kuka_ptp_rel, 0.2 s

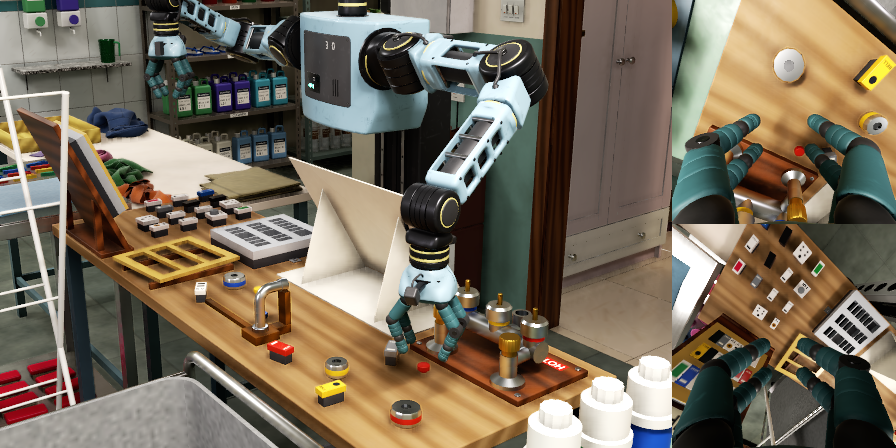R joints 142 100 -118 125 -82 114 74, 321 -399 355, 0 0 -100, -71 71 0, 27, tips 19 -22 131, 19 22 131, -19 22 131, -19 -22 131. L joints 61 100 -95 86 -81 58 -72, 287 611 98, -1 -1 -100, 59 -81 1, 48, tips 19 32 131, 19 -32 131, -19 -32 131, -19 32 131. Torso joints 845. Base. Camera 1011 1592 684, -47 -83 -31, -87 50 -1

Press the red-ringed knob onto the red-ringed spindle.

R: PTP_REL {A1 0.01, A2 0.06, A3 0.02, A4 0.02, A5 -0.02, A6 0.03, A7 -0.03}
L: PTP_REL {A1 -0.76, A2 -9.01, A3 0.11, A4 -13.02, A5 3.68, A6 0.45, A7 -4.82}
L: GRIP(48.4)
